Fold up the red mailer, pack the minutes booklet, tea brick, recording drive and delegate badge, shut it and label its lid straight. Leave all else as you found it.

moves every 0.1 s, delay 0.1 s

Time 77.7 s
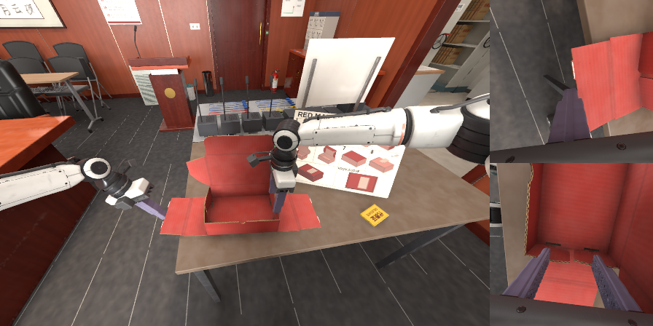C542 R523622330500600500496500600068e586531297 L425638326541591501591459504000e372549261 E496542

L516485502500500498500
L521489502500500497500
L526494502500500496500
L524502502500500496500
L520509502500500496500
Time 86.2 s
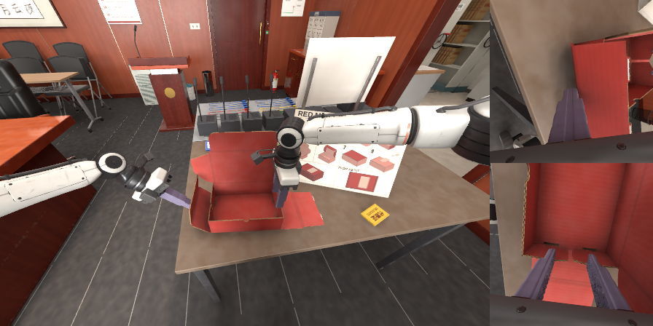C542 R526621332501600502496499600052e588531296 L453626329565576503576435503000e375553264 E496542

L503501501
hold
hold
R500501501500500500500
hold
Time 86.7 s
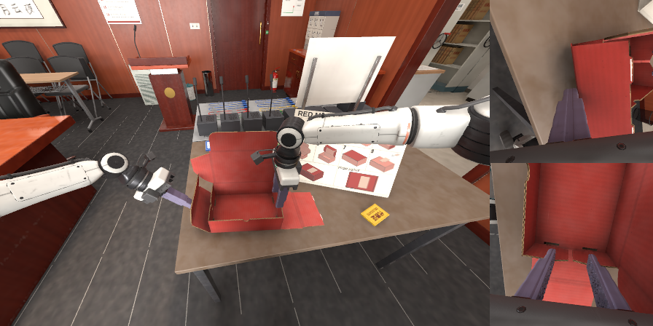C542 R526621332501600501496499600053e588531296 L454626329564577503576436503000e375552265 E496542

hold
hold
R500500500500500500500
hold
hold
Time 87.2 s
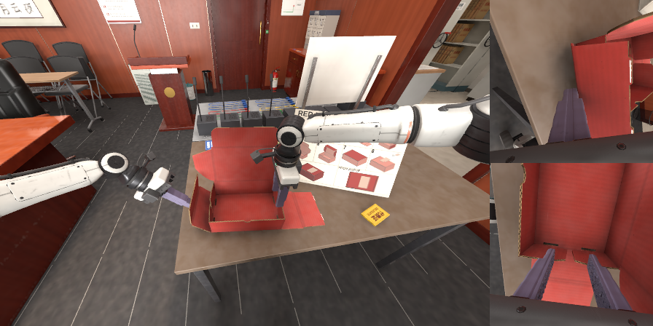C542 R526620332501600502496498600054e588530295 L454627328564577503576436503000e375552264 E496542

hold
hold
R500500500
hold
hold
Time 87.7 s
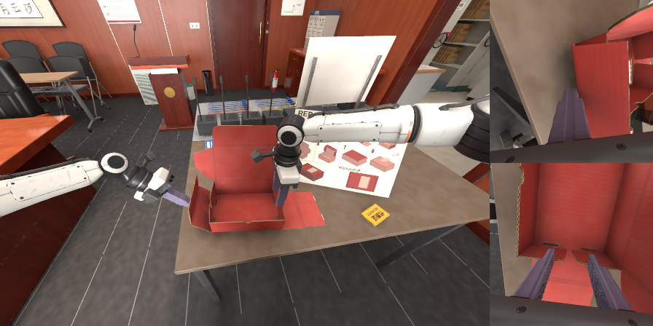C542 R526619332501600502496498600054e588530295 L454627329564577503576436503000e375552264 E496542

hold
R500502500500500500503 L503498500500500500540
L506495501500501500540
L508491501500501499540
L509489501500500498540
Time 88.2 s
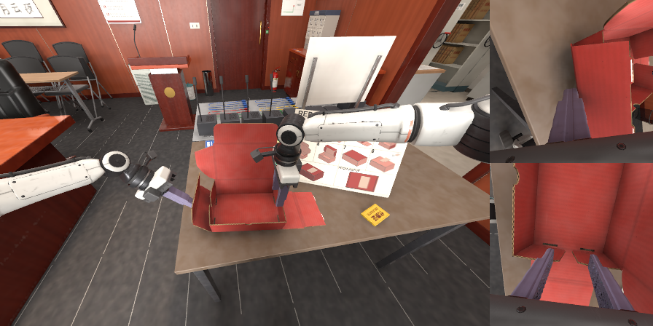C542 R526619333501600502496498600057e588530295 L456625329564576502576436503000e376552265 E496542

L511487501500500497540
L513485501500500496530
R500503499 L516485501
L518488501
L519494502500500504500
